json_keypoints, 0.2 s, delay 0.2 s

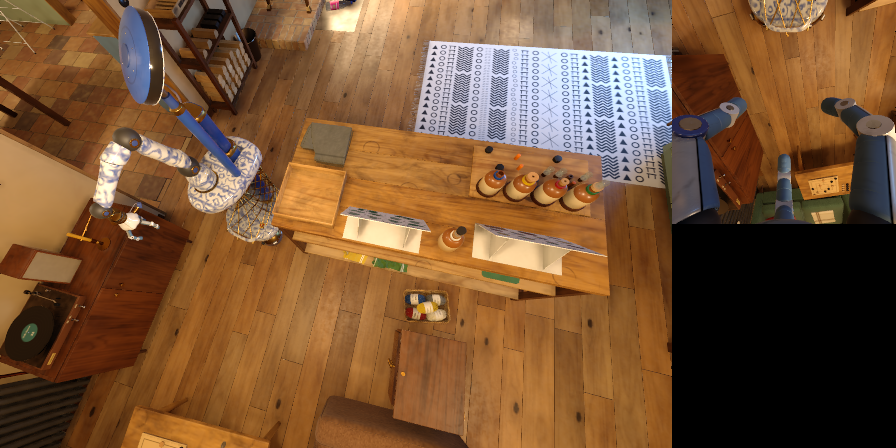R 443 -20 1055, 0 0 -100, 50 87 0, 94, tips 0 -55 147, 48 28 147, -48 28 147. Base. Camera 335 1167 2244, -25 -23 -94, -43 89 -11
{"arm": {"points": [442.5, -20.1, 1174.7, 414.4, -70.0, 1054.7, 471.1, 29.3, 1054.6], "thumb": [0.0, -55.1, 146.9], "index": [47.5, 27.5, 146.9], "middle": [-47.9, 27.9, 146.8]}, "base": [0.0, 0.0, 0.000]}

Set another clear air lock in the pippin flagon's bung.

{"arm": {"points": [443.2, -19.6, 1174.4, 415.1, -69.5, 1054.5, 471.6, 29.7, 1054.3], "index": [47.5, 27.4, 146.9], "middle": [-47.8, 27.8, 146.8]}, "base": [-45.0, -31.5, 0.037]}
